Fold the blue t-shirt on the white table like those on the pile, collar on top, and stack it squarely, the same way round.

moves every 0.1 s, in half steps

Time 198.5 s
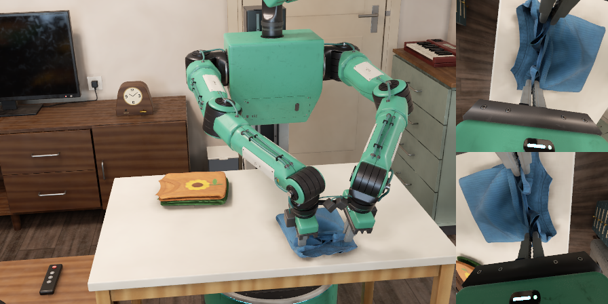C523 R544693554501594535515534407005e494625614 L575693558488594532486467593004e617619625

R499498506500504500500 L504500489
L504500489496502499500
hold
hold
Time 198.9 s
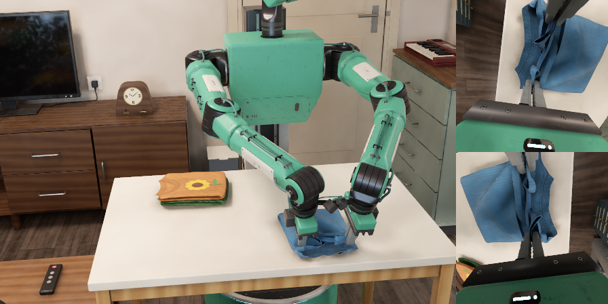C523 R544693554502594535513534407005e493625614 L575693555489595529487469594004e615620625

hold
hold
R499498504500502500515 L500498502500500502516
hold
hold
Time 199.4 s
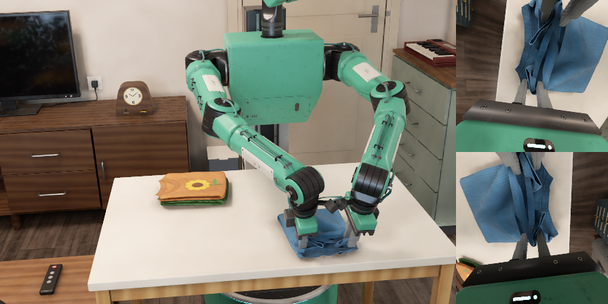C523 R544693554502594535512534407020e494625614 L576693555488595529487469594020e615620625

hold
hold
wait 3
R498498490491500497500 L500498490494502499500
R500500478483500497500 L502498477487502496500
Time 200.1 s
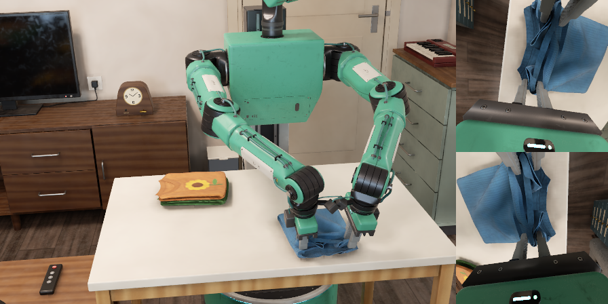C523 R544693553503594533513532406020e493625614 L576694554489595528488471595020e614620625

R502498473481500497500 L504498473483500497500
R502498473479500497500 L506498473483498497500
R501496471479500497500 L506498475481500497500
R502494473479500497503 L502496477481500497503
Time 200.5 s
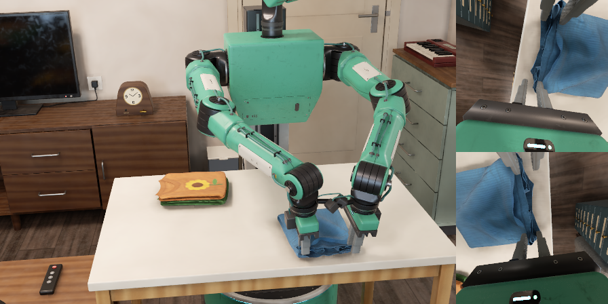C523 R545693546505598517513516402022e490624613 L577694547492599514487485598020e614619625

R501488484484500499500e494484499 L502488488486500498500
R499480494489500498504 L502478498492500499505
R498474502494500499500 L500472502494500501500
R497472507496500499503 L501472504496500501503
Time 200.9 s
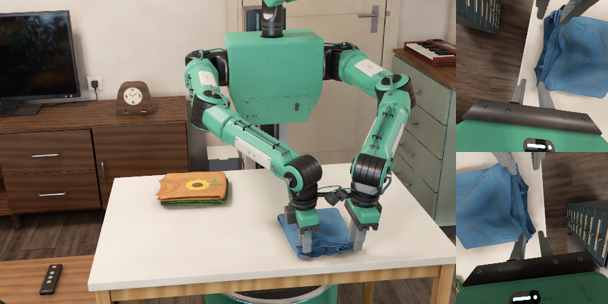C523 R545689544506599509514509401030e486619612 L577690545492599508487491599030e618616625

R497472507 L501472506496500499500e502480500
R497472505498500500500 L501472506
R499482504498500500500 L499482504
L499492504
